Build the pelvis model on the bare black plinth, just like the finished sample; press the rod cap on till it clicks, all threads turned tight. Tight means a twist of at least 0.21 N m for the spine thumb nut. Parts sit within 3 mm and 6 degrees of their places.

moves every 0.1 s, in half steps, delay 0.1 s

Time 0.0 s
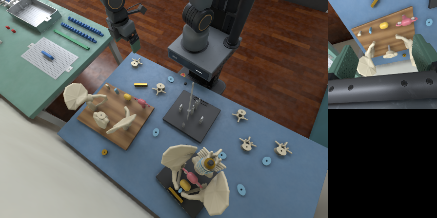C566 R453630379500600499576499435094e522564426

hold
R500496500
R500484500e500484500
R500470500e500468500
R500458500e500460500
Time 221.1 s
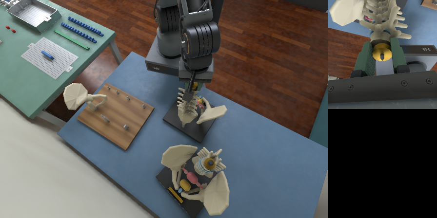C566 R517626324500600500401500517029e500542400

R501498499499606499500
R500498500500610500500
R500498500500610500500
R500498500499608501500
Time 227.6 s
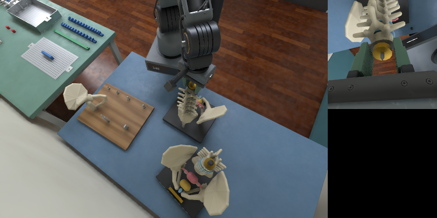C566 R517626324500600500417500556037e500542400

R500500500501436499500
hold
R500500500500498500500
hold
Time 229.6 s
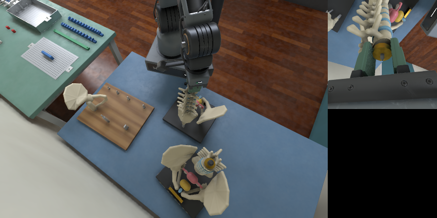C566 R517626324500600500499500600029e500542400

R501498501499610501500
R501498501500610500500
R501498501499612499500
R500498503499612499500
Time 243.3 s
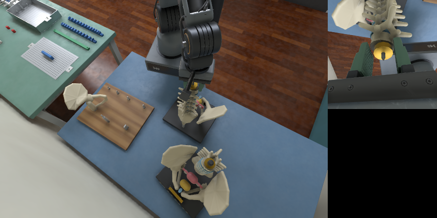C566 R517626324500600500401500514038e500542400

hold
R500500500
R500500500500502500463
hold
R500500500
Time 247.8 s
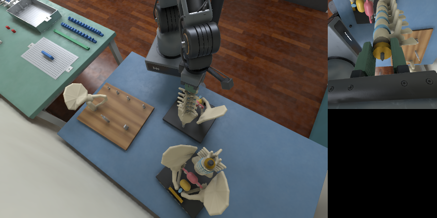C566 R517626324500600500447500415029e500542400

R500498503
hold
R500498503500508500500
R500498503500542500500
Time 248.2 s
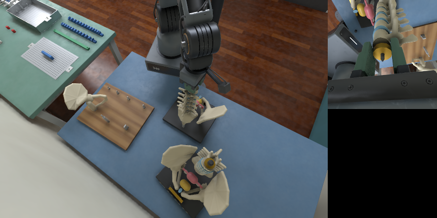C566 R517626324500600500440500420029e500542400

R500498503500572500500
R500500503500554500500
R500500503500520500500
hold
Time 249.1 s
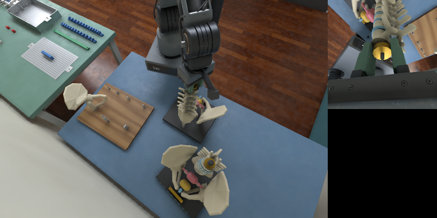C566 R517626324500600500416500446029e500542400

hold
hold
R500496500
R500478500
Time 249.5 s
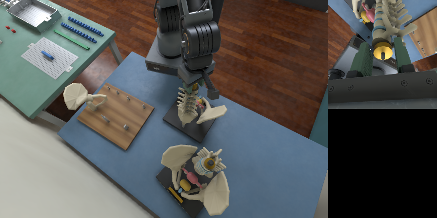C566 R517626324500600500415500447039e500542400

R499456499
R494440500500498500500
R482436500501500499500
R442458499510506495500
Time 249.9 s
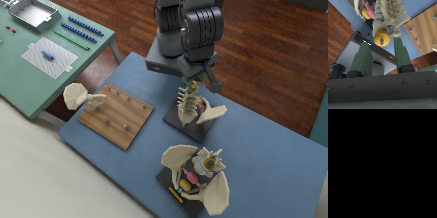C566 R516616324500600500416500446039e499542404

R401484500516512491500
R378510502518516486500
R376528505516518485500
R374534506513516485500
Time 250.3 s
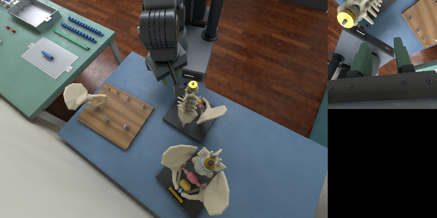C566 R495614324509599510412513455039e498542402

R373536505508514485500
R371536506503514487500
R372534509501514487500
R372536512499514486500
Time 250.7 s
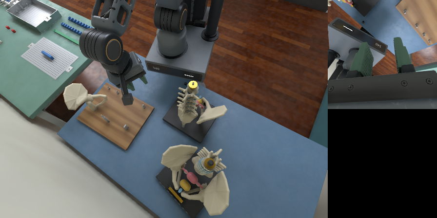C566 R467621325522597513409525466039e492543392

R372538515496514486500
R375540517494514486500
R375542520492514488500
R375542523491514486500
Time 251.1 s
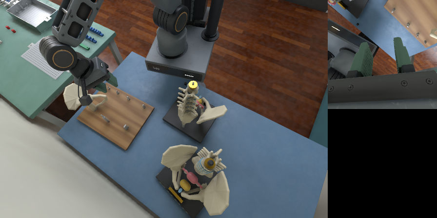C566 R440629329534594507410535475039e478548383

R375544526489516488500
R377544527485516490500
R377546530484516491500
R379546531481516494500
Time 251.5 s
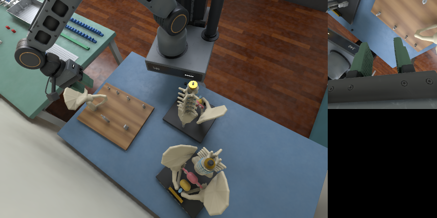C566 R409639335544589492411542482039e454561380

R379546531480516496500
R379548534479518497500
R380554536477518499500
R393556536474518499500
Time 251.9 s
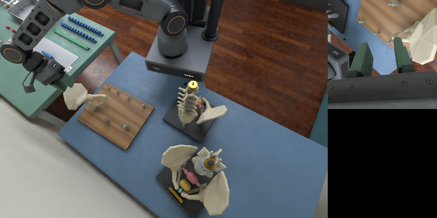C566 R387647341545586475411543486039e441573382

R407558535474518499500
R434550527480514498500
R458540517486510498500
R481522507493506499500
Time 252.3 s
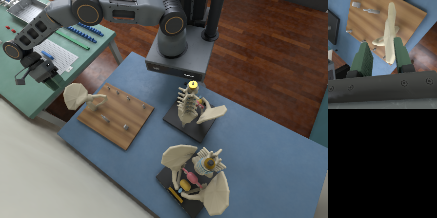C566 R369658347543579456410542489039e427592388

R495510503
hold
hold
R508518491
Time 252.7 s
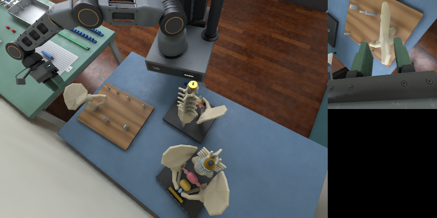C566 R368660348542578454410543490039e425596390

R517536481500502500500
R523544475
R523544475
R520538478
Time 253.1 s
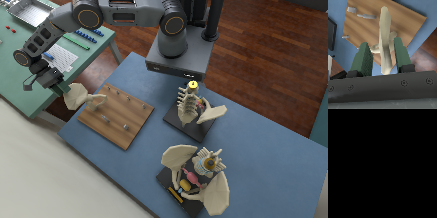C566 R371668344542578454410543491039e426596388

R515526484
R507514493
hold
hold
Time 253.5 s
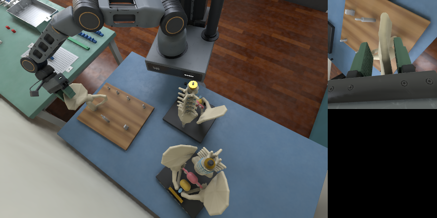C566 R374673341542578454410543491039e426596386

hold
R501498501500500500462
hold
R500500500
hold
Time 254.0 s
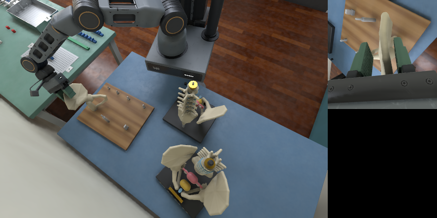C566 R374672341542578454410543491039e426596386

hold
hold
hold
hold
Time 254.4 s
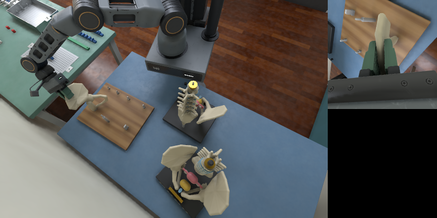C566 R374672341542578454410543491011e426596386

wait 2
R500490500
R500472500
R500456500
R501452501
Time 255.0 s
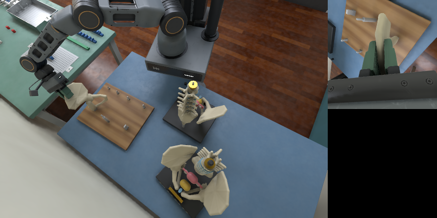C566 R374670341542578454410543491011e427595386

R501464501
R500482500
R500494500
hold
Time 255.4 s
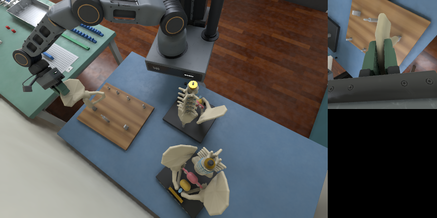C566 R374663341541578454410542491011e428590386

hold
R519492493500500497500
R543486485500500494500
R575484476499500492500
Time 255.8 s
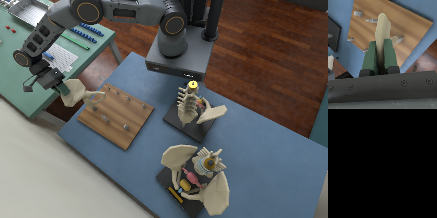C566 R377662340542578453410543491011e429589386

R602486470499500489500
R615486463
R619488456501498496500
R616490451500498497500
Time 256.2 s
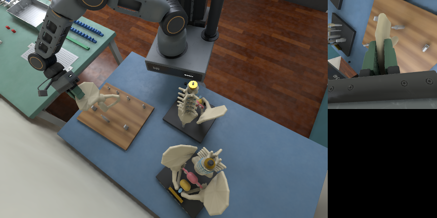C566 R399660333546575453412547491011e439575383

R614490446496502499500
R614490446493504499500
R616490448494504500500
R608490451495504503500
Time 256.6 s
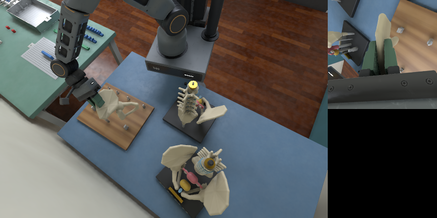C566 R424658321544574449412547491011e452563379

R598488459495504503500
R575490470
R550494480497500500500
R523496489
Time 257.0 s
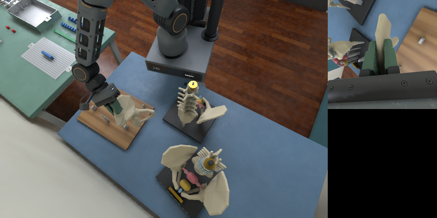C566 R443656313541573446411544492011e464556377

hold
hold
hold
R500496500
R500488500e501488501
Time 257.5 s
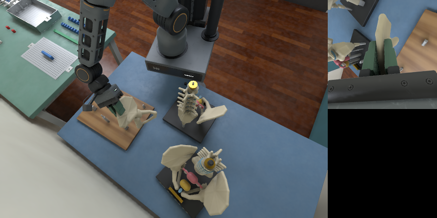C566 R445656313541573445411544491011e466555377

R500472500e500474500
R500462500e500462500
R499464501e500464500
R499476501e500476500
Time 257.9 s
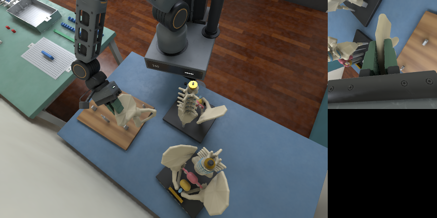C566 R445650312541573445411544491011e466550377

R500490500
hold
hold
hold
hold
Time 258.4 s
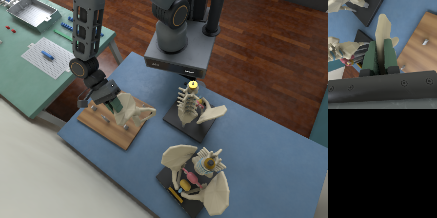C566 R445648312541573445411544491011e466547377

B492500509
B479500525
R503496505 B470499539
B471499539
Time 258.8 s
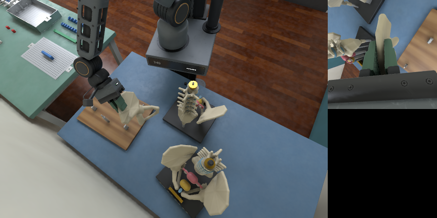C566 R451649315544573447411544487011e468547380

B481499525
B489500506
B483500496
B468500492
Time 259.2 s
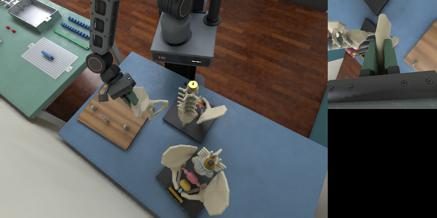C566 R460649320547573450412544482011e474547386

R501494508 B456500492
B453500492
B459500493
B471500495
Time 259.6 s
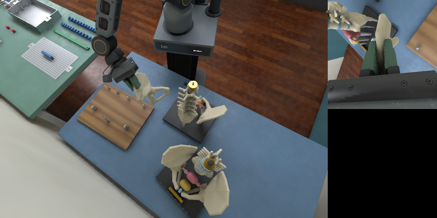C566 R462648340546573449412544484011e477547403

B487500497
hold
hold
hold
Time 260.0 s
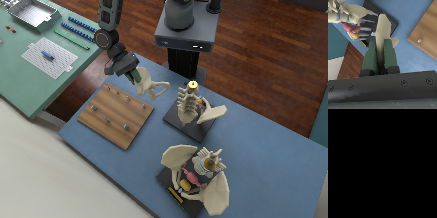C566 R462649344545573449411544485011e478547411

hold
R528500495504502501500
R559502491509504502500
R598504488513504506500
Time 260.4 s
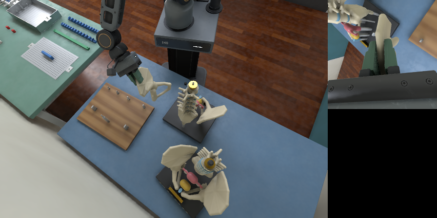C566 R466649344544574450411543486011e479547411

R621504484515506508500
R618502479511508502500
R593502476505508494500
R558514479502506494500
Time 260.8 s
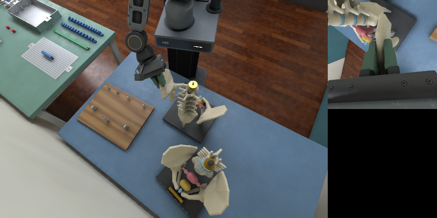C566 R492650339539580454409541496011e494543410

R526526489501502496500
R507520495
R500506500
hold
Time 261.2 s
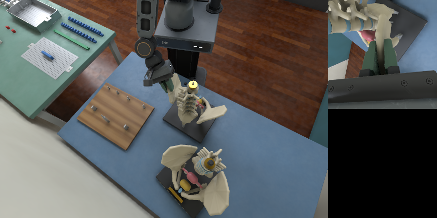C566 R496654338539579454410543497011e494544406

R501498501
R501500499
R503506497498502496500
R503510497497506495500
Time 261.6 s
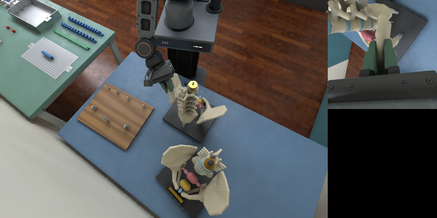C566 R496654337539579454410543497011e494544406

R501508499
hold
hold
hold
R503504500
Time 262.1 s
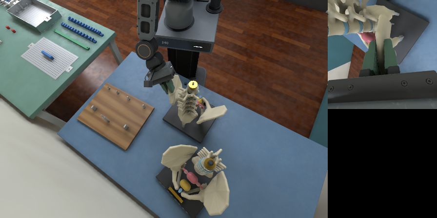C566 R497656337540578452410544498011e493545404

R503510500499500499500
R503514500
R501512501
R500512500
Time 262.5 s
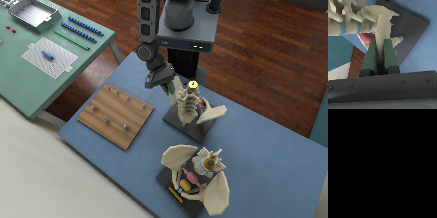C566 R497659337540578451410545498011e493547402

R500510500
R500506500
hold
hold
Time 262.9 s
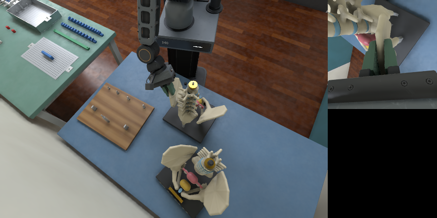C566 R497661337540578451410545498011e492548401

hold
R499508501
R499518501
R500520500
R500516500
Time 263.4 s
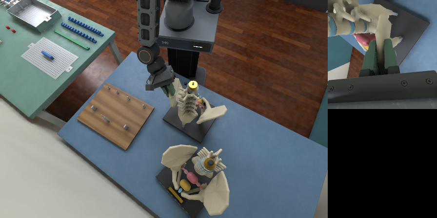C566 R497663337540578451411545498011e491549399

R500514503
R500510503
R500506500
hold
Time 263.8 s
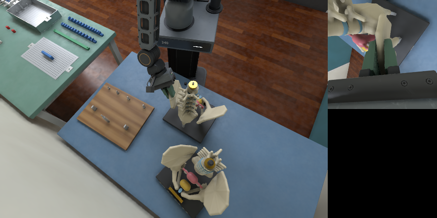C566 R497666337540577451411545498011e490551397

R501506501
hold
R503506500500500500520
hold
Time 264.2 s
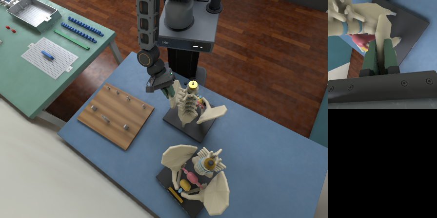C566 R497666337540577451411545498011e490551397

hold
hold
hold
hold
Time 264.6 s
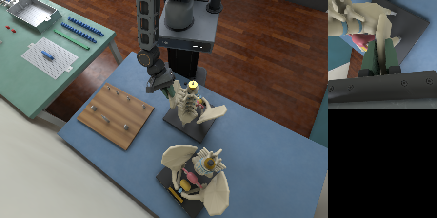C566 R497666337540578452411545498018e490551396

R499500501
hold
R497496503
R491482510
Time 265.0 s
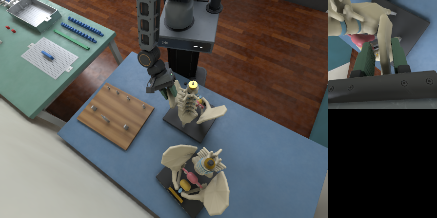C566 R497667337540577451411545498031e490551396

R483464519
R476450530
R478446540503496503500
R498456557512482516500
